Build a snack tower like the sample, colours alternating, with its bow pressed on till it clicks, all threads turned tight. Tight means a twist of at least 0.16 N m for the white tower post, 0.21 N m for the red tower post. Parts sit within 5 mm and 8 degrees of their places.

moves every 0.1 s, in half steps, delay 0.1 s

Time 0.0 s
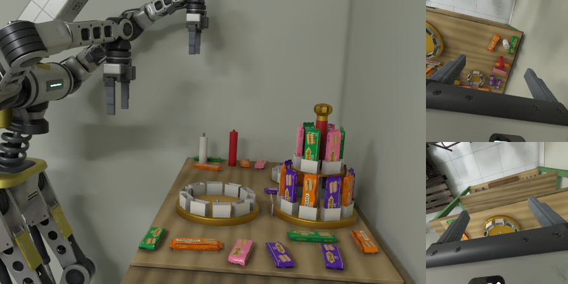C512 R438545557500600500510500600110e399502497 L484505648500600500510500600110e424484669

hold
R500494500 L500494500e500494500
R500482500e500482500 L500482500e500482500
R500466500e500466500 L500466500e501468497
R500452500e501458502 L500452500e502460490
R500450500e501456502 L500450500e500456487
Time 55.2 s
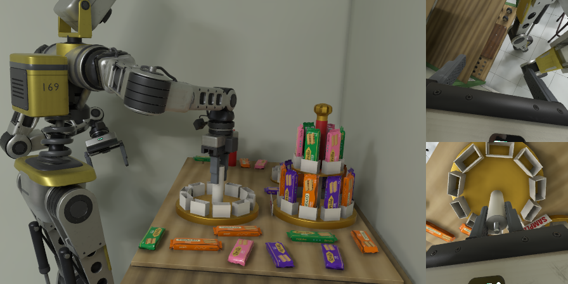C512 R508586539500600500562500578029e469522479 L414610635537578450407532481110e338585620

R499500503500616500500
R501500502500616500500e500506500
R501500502500616500500
R501500502500616500500e501508502
R501500502500616500500
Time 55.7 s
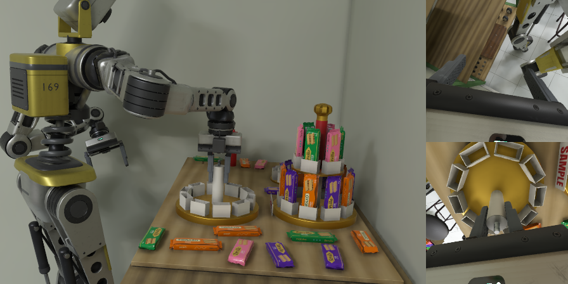C512 R508586539500600500598500481029e469524480 L414610635537578450407532481110e338585620

R501500502500616500500e500504500
R501500502500616500500
R501500502500616500500e501508502
R503500501500616500500
R503500501500616500500e501508502
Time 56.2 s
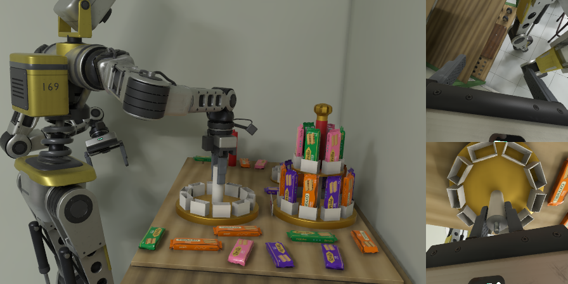C512 R508587540500600500528500404029e469526480 L414610635537578450407532481110e338585620

R503500501500616500500
R503500501500616500500e497510499
R503500501500616500500
R502500499500616500500e498508501
R502500499500616500500
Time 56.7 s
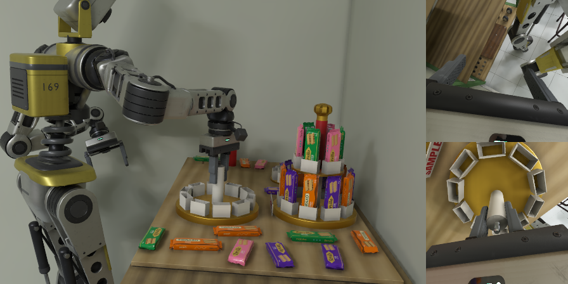C512 R508587540500600500427500432029e468527480 L414609635537578450407532481110e338585620

R502500499500616500500e498508501
R502500499500608500500
R502500499500568500500
R500500500500524500500
hold
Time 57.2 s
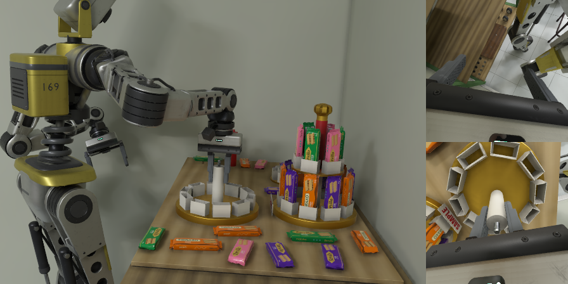C512 R508587540500600500402500519029e468529480 L414610635537578450407532481110e338585620

hold
R500500500500500500510
R500500500500500500507
hold
hold
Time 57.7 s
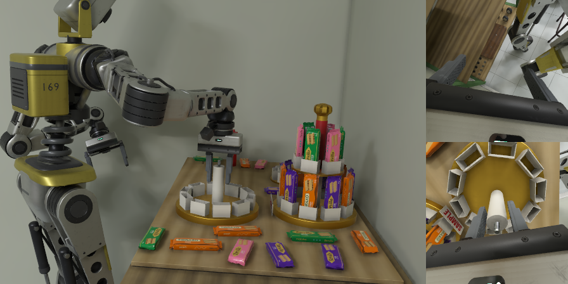C512 R508587540500600500402500521036e468529480 L414610635537578450407532481110e338585620

R500500500500492500500
R500500500500454500500e501502502
R500500500500412500500
R499500498500394500500e500496500
R500500500500390500500
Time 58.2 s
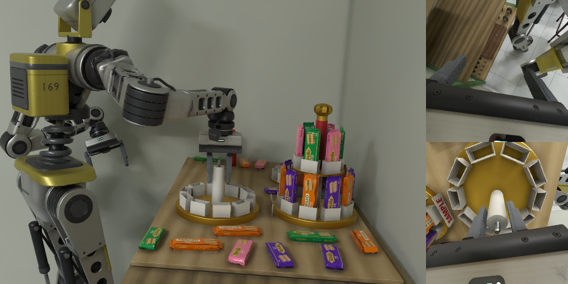C512 R508587540500600500401500486036e468528480 L414610635537578450407532481110e338585620

R500500500500388500500e503496501
R500500500500388500500
R500500500500390500500e499498498
R500500500500390500500
R500500500502390499500
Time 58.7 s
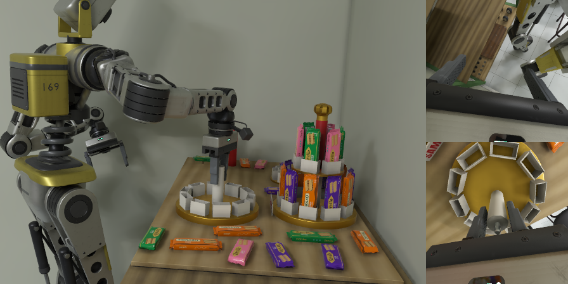C512 R508587540500600500462500407036e469527480 L414609635537578450407532481110e338585620

R500500500500390500500e499496498
R500500500500390500500
R500500500500388500500
R500500500500388500500e499498498
R500500500500390500500
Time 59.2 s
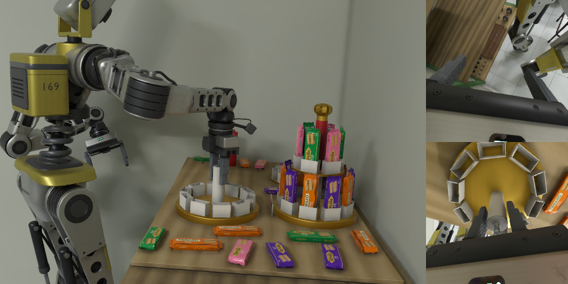C512 R508587540500600500561500421036e469525480 L414610635537578450407532481110e338585620

R502500499500390500500
R500500500500398500500e499496498
R500500500500436500500
R500500500
hold
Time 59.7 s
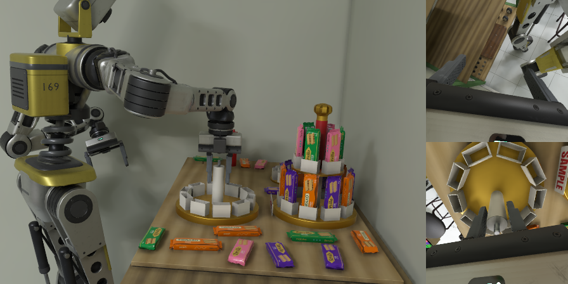C512 R508587540500600500600500499036e469524480 L414610635537578450407532481110e338585620

R500500500500500500500
hold
hold
R500500500500500500488
hold
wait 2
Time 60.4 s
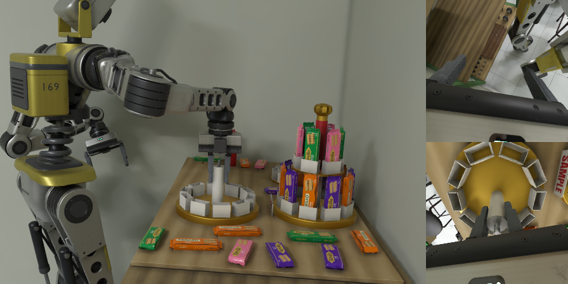C512 R508587540500600500600500501029e469524480 L414610635537578450407532481110e338585620

R500500500500508500494
R500502500500548500500
R500504500500588500500e501506502
R500506500500606500500
R500508500500610500500e497508499
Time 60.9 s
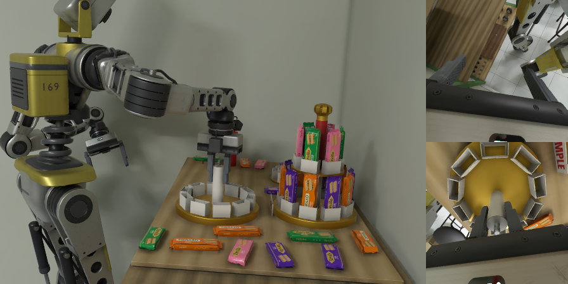C512 R508587540500600500591500458029e469524480 L414610635537578450407532481110e338585620

R500508500500612500500e497508499
R500508500500612500500e496506497
R500508500500612500500e497508499
R500508500500612500500e497506499
R500508500500610500500e497506499
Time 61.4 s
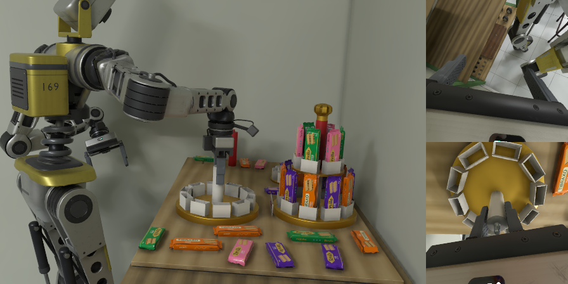C512 R508587540500600500508500400029e469526480 L414610635537578450407532481110e338585620

R500508500500610500500e497506499
R500508500500612500500e497506499
R500508500500612500500e498506501
R500508500500612500500e498508501
R501508502500612500500e497508499
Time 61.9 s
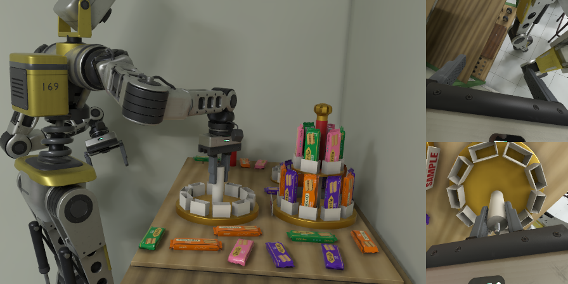C512 R508587539500600500419500442030e468528480 L414609635538578450407532481110e338585620

R501508502500614500500e502508504
R500506500500608500500e498506501
R500506500500568500500
R500504500500528500500
hold
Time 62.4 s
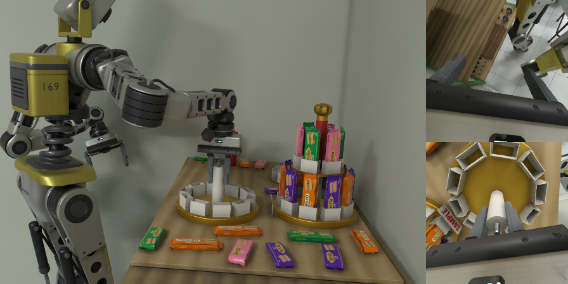C512 R508587540500600500402500518030e468529480 L414609635538578450407532481110e338585620

hold
R500492500
R500478500500500500500
R500454509500490500500
R497440521500474500500
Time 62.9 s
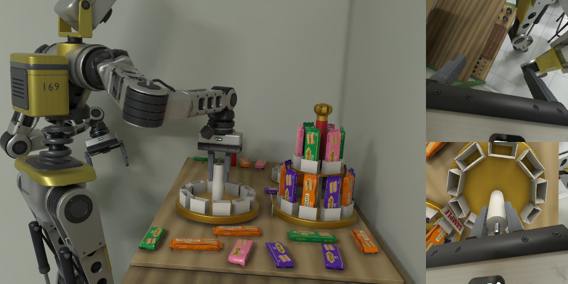C512 R508585540500600500402500520029e468529480 L414610635537578450407532481110e338585620

R496452544499448498500e538488515
R496476562501426497500
R495492569500416500500
R492496572500414500500
R492496572500414500500
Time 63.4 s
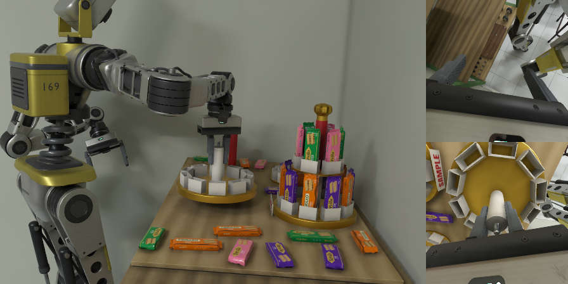C512 R507577554500600500408500460029e480524486 L414609635537578450407532481110e338585620

R494496571500412500500
R494496571500412500500
R494494571500414500500
R494494571500414500500e550464567
R494496571502412499500e543458572
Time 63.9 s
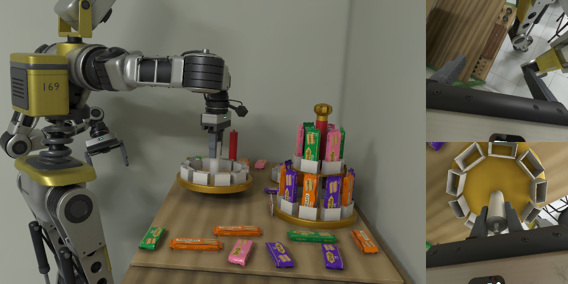C512 R505577574500600499469499405029e497513501 L414610635537578450407532481110e338585620

R494496571502412499500e538464575
R494494571500414500500
R492494572500414500500
R492494572502412499500
R494496571502412499500
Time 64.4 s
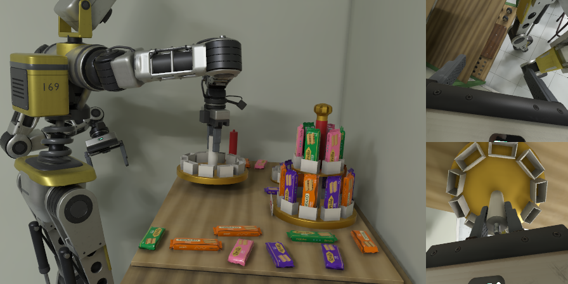C512 R504577594500600499551500414029e507505522 L414610635537578450407532481110e338585620

R493496570500414500500e514484575
R493498565500420500500
R495500555502430499500
R496516539502450499500
R498528523502470499500
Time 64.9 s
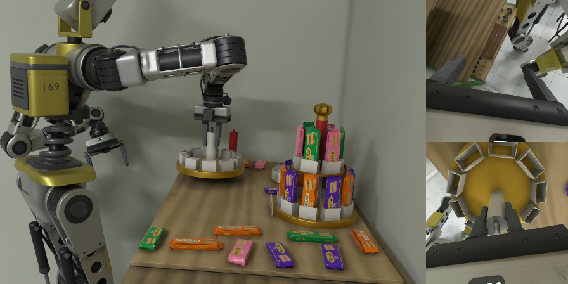C512 R502578611500600500596500471029e511503541 L414610635537578450407532481110e338585620

R498530510500486500500
R499524503
R500516500
R500510500
R500506500
